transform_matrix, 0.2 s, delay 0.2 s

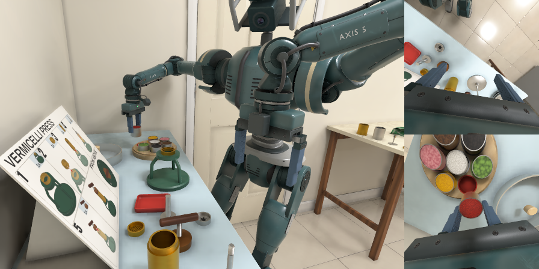R 294 -468 102, 0 0 -100, 88 47 -1, 47. L 386 262 216, 0 0 -100, 0 100 0, 110. Base. Camera 769 489 417, -65 -69 -31, -74 67 4
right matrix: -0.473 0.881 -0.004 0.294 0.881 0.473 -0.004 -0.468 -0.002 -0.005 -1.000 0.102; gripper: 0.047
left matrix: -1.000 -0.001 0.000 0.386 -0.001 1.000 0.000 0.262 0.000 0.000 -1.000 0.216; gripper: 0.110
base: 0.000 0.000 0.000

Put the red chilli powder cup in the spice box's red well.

right matrix: -0.582 0.813 -0.004 0.276 0.813 0.582 -0.003 -0.441 0.000 -0.005 -1.000 0.074; gripper: 0.038
left matrix: -1.000 -0.001 0.000 0.386 -0.001 1.000 0.001 0.262 0.000 0.001 -1.000 0.216
